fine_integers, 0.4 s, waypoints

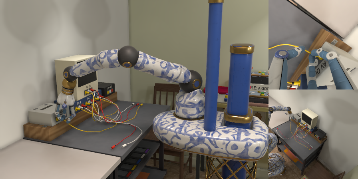R 681 194 105, 29 0 -96, 96 1 29, 17, tips 0 -34 147, 7 -2 142, -7 -1 145. Base. Camera -212 1328 608, 38 -89 -25, -92 -39 -2
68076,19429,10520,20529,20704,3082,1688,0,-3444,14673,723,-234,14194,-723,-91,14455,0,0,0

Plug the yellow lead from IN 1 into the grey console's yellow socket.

67928,19439,10498,20702,20889,2829,188,0,-3430,14693,-525,-281,13479,231,-37,14064,-19,-1,1
